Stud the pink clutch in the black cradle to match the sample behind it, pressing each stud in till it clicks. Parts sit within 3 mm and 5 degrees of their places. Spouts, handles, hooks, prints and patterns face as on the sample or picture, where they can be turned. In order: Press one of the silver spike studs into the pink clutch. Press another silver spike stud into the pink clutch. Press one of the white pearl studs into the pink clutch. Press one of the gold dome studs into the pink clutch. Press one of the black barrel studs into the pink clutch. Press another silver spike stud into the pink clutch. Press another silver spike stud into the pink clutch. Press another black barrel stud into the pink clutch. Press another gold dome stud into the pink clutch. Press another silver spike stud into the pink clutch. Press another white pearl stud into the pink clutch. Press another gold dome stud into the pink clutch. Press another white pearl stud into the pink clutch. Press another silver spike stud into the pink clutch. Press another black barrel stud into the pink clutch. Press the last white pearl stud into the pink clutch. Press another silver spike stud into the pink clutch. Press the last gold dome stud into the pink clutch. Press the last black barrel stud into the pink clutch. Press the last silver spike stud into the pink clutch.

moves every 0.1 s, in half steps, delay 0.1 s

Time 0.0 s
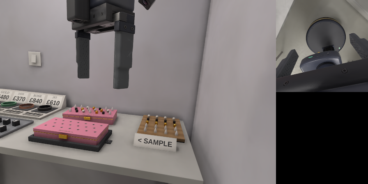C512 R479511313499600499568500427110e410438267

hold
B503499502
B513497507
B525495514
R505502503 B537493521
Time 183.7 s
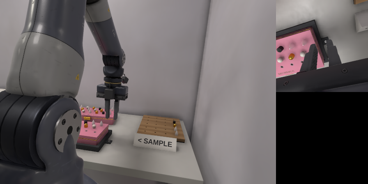C512 R476558392499600500599501483022e462441332

R609506512
R609506512
R609506512
R609506512
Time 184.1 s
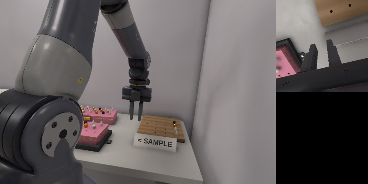C512 R499559396499600500599501483022e471444338

R609506512
R606504512
R605506510
R601516512
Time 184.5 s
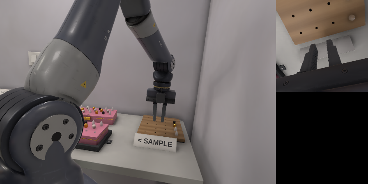C512 R523560399499600500599501483022e483449344

R592526512
R565532506
R538532503
R516520500
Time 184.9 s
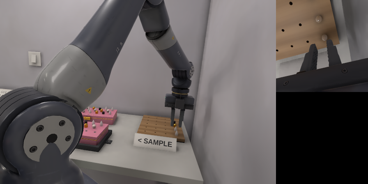C512 R540567401499600500599501483022e494457350

hold
hold
hold
hold
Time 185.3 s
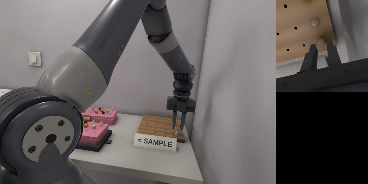C512 R541568401500600500599500483022e496459351

hold
R496498497
hold
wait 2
R499514498
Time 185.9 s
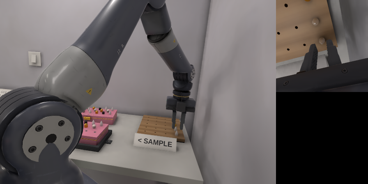C512 R541568401500600500599500483022e496459351

R499530498
R500532500
R500524500
R499512498
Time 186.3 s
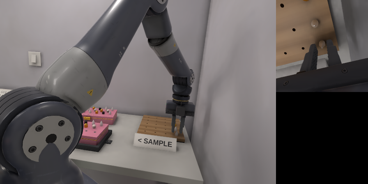C512 R541573401500600500599500483022e498461352

hold
R499500498
R499500498500500500478
hold
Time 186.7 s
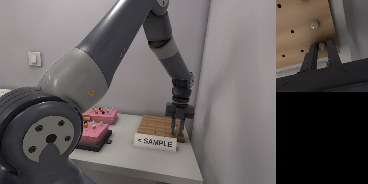C512 R541575401500600500599500483022e498462353

hold
hold
R499496498
R499480498
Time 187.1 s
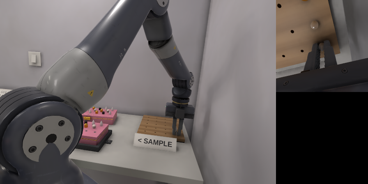C512 R541575401500600500599500483011e498462353

R499458498
R492432498
R479416495
R448434492
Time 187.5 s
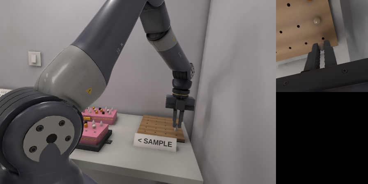C512 R539564401500600500599500483011e495458350

R417462485
R401482485
R398494484
R400498483
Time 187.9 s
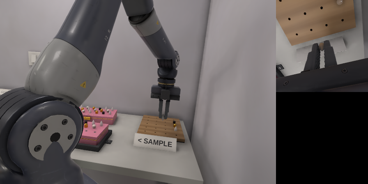C512 R521557398500600500599500483011e483449343

R398498484
R397498485
R398500484
R398500484
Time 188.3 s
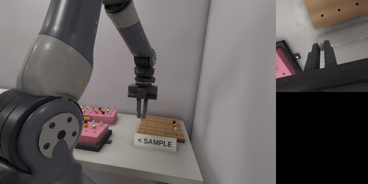C512 R499557395500600500599500483011e472444337

R398498484
R398498484
R398500484
R397500485
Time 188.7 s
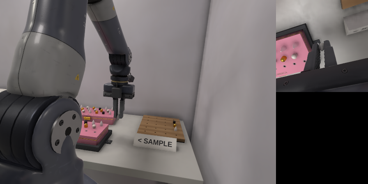C512 R477557391501600500599499483011e463441331

R398498484
R398498484
R399498486
R399500486
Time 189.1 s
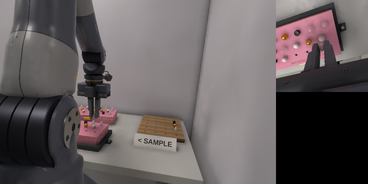C512 R454557388501600500599499483011e457440327

R404504486
R428512488
R453516493
R478516498
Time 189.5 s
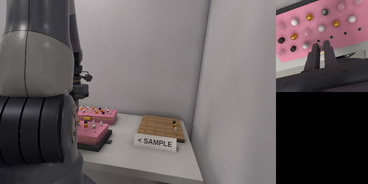C512 R436558385501600500599499483011e452440327

R496512500
hold
hold
hold
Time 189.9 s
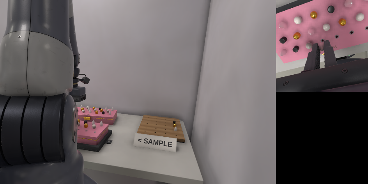C512 R435560385500600500599500483011e451440329

hold
hold
R504500498
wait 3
R502512499
R501522497
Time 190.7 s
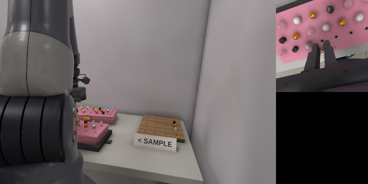C512 R435561385500600500599500483011e451440329

R501524497
R501522497
R502520499
R502518499
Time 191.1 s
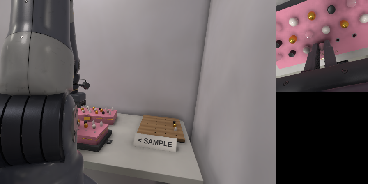C512 R435566384500600500599500483011e449442333

R502518499
R502524499
hold
R502518499
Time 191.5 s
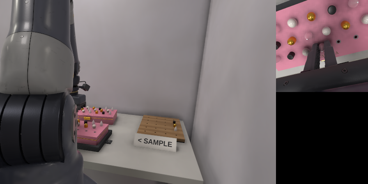C512 R435568385500600500599500483012e449442335

R502506499
R502498499
R502494499
R502492499
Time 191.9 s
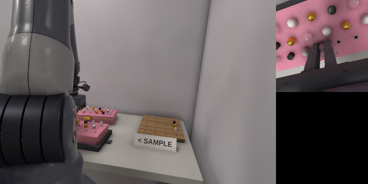C512 R435568385500600500599500483011e449442335

hold
hold
hold
R500498500
R502500499501500502510
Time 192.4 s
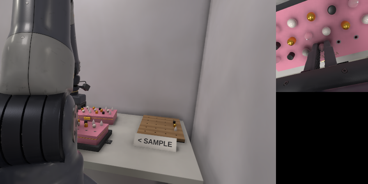C512 R435567385500600499599500483011e449442335

hold
R501498497
hold
R501496497
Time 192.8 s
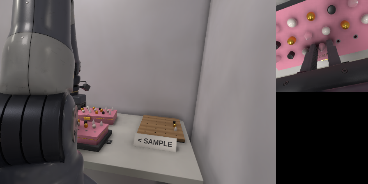C512 R435567385500600500599500483021e449442335

R502478499
R507458501
R532450508
R559454516
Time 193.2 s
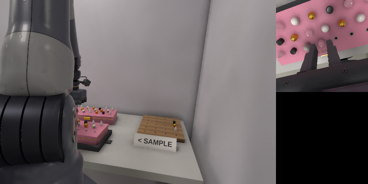C512 R436561385500600500599500483021e450441331

R582474526
R597496532
R603506536501500497500
R605506535
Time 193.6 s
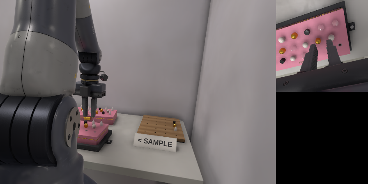C512 R454557391499600500599501483021e456440329

R604504533
R604504533
R602506534
R602506534
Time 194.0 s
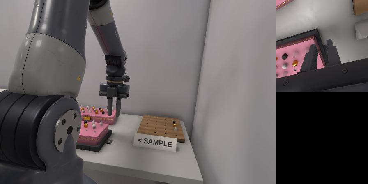C512 R476558399499600500599501483021e463443337

R605506535
R605506535
R602506534
R602504534
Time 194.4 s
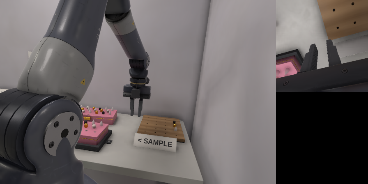C512 R499559407499600500599501483021e472447345

R599504533
R601504532
R602504534
R599506533
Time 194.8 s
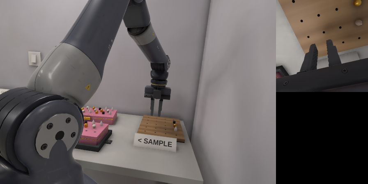C512 R521560415499600500599501483021e484455353

R596516531
R588526528
R565532520
R535532511
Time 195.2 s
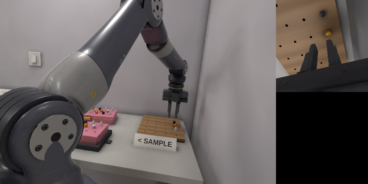C512 R542565423499600500599501483021e496467361

R514518504
hold
R499498498
hold
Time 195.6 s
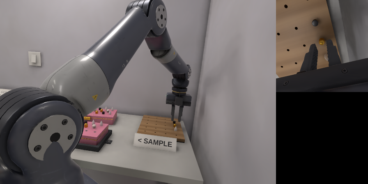C512 R545568424500600500599500483021e500471363

hold
hold
hold
R496498497
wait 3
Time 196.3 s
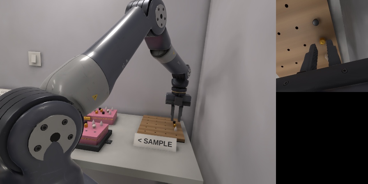C512 R544568424500600500599500483021e499471363

R501514497
R501530497
R499532498
R499524498
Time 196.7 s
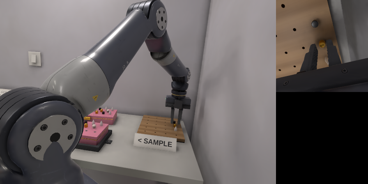C512 R544573424500600500599500483021e500472364

R499512498
hold
hold
R499498498500500500479
hold
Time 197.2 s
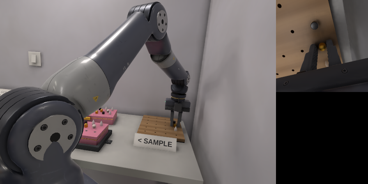C512 R544575424500600500599500483021e501474365

hold
hold
R501496497
R501480497
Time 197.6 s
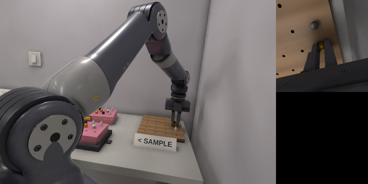C512 R544575424500600500599500483012e501474365

R499458498
R491430496
R479416491
R450434479
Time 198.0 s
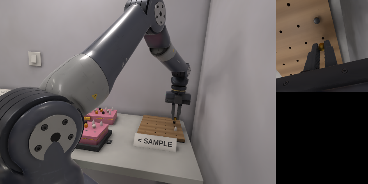C512 R543564423500600500599500483012e499470362

R421462467
R405482462
R402494461
R402500461
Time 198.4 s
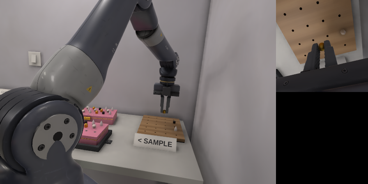C512 R526557416500600500599500483012e488458355

R402498461
R402498461
R404498460
R404498460
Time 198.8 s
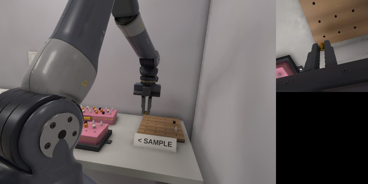C512 R504557408500600500599500483012e477449347

R404498460
R402498461
R402498461
R405500462
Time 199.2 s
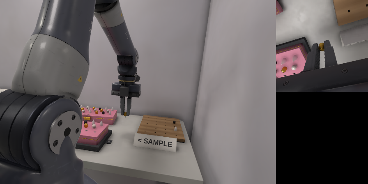C512 R483557399501600500599499483012e466444338

R402500461
R402498461
R403498463
R405500462
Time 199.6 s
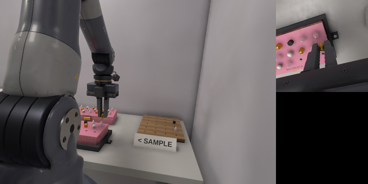C512 R462557391501600500599499483012e459441330

R409502465
R431510473
R457516482
R480516492
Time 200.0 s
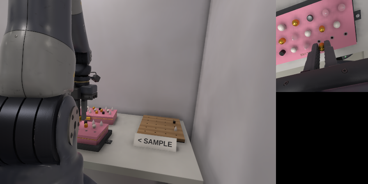C512 R445558384501600500599499483012e454439325

R495512498
hold
R502502499
hold
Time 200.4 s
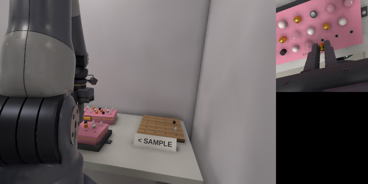C512 R443561383500600500599500483012e453440327

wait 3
R503498501
hold
hold
R502500499
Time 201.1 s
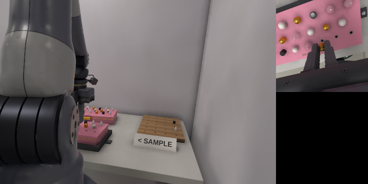C512 R443561384500600500599500483012e453440327

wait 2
R501512497
R501522497
R502524499
R502522499
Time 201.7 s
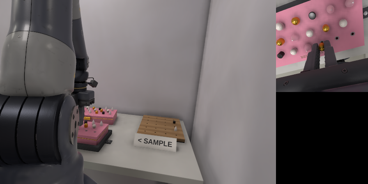C512 R443564383500600500599500483012e453440329

R502520499
R502518499
R501518497
R502522499
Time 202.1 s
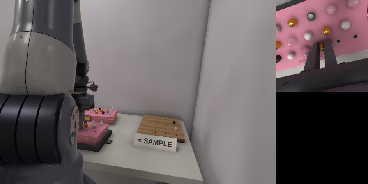C512 R443567383500600500599500483012e452441333

R502522499
hold
R501508497
R501498497
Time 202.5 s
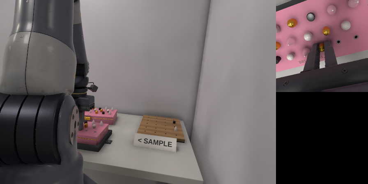C512 R443568383500600500599500483012e452442334

R501494497
hold
hold
R500494500
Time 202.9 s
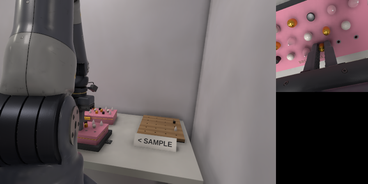C512 R443568383500600500599499483012e452442333

hold
R502496499
hold
R502494499
